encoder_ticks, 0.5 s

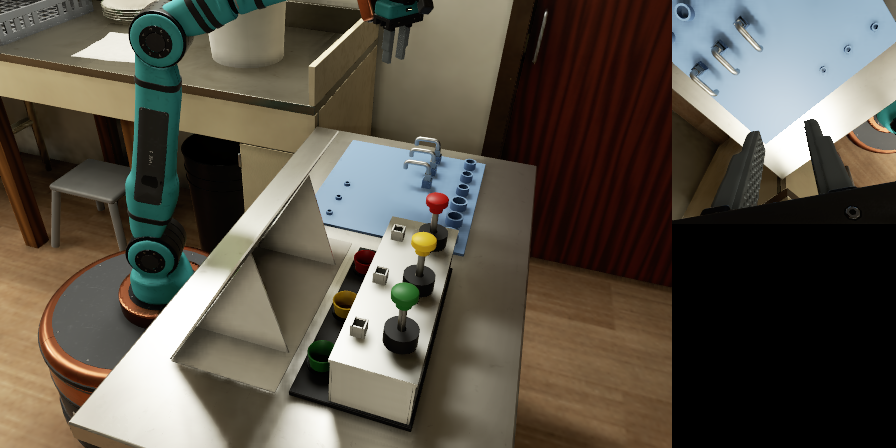R joints 15 5 69 2 107 -132, 653 -151 332, -3 5 -100, -89 -46 0, 34. Base. Camera 191 -1305 748, 23 78 -58, 96 -26 3
2220,2108,2836,2074,3270,549,34,0,0,2048

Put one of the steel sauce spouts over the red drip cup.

2223,2119,2873,2066,3221,474,34,0,0,2048
